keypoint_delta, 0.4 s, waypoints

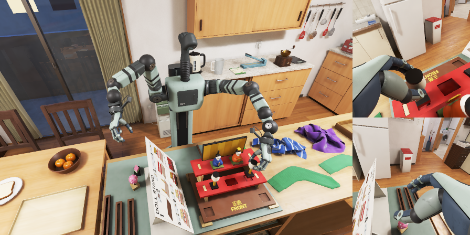R -253 579 610, 57 76 -29, -45 0 -89, 52, tips 12 7 104, 20 72 106, 5 72 105, -8 34 55. L 352 733 544, -57 81 -12, -22 -1 97, 31, tips 13 -16 105, 20 -59 105, 6 -60 105, -8 -36 47. Base. Camera 942, -2 62 79, 100 3 0

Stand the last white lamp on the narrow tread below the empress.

R499500500503500505499500497t500500500i500500500m500500500r500500500 L502508501504501483498500512t501486497i499507499m500507498r500500500 B500500500
